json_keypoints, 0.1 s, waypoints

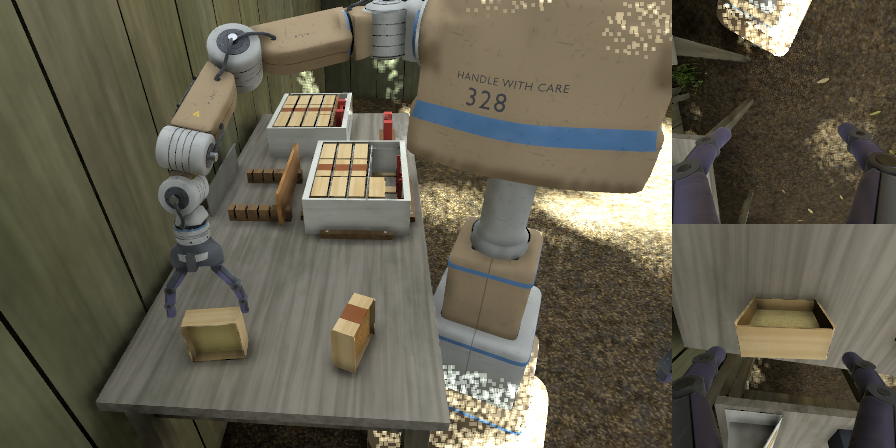R 475 -450 132, 18 10 -98, -50 87 0, 121, tips 0 -69 146, 0 69 146. L 345 306 237, 0 0 -100, -49 87 0, 111, tips 0 64 146, 0 -64 146. Base. Camera 858 50 728, -71 -39 -58, -46 89 -4
{"right": {"points": [453.3, -462.5, 249.0, 510.5, -511.6, 131.9, 439.7, -389.2, 131.4], "thumb": [0.0, -68.9, 146.3], "index": [0.0, 69.1, 146.2]}, "left": {"points": [345.3, 307.0, 356.6, 312.6, 363.4, 236.4, 377.3, 249.4, 236.8], "thumb": [0.0, 64.1, 146.0], "index": [0.0, -63.5, 146.5]}, "base": [0.0, 0.0, 0.000]}

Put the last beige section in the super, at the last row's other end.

{"right": {"points": [449.3, -464.8, 215.8, 506.2, -513.2, 98.3, 436.1, -390.7, 98.7], "thumb": [0.0, -69.1, 145.5], "index": [0.0, 69.0, 146.3]}, "left": {"points": [344.7, 307.7, 355.6, 312.1, 364.0, 235.4, 376.7, 250.3, 235.8], "thumb": [0.0, 64.2, 146.0], "index": [0.0, -62.2, 146.5]}, "base": [0.4, 0.1, 0.001]}
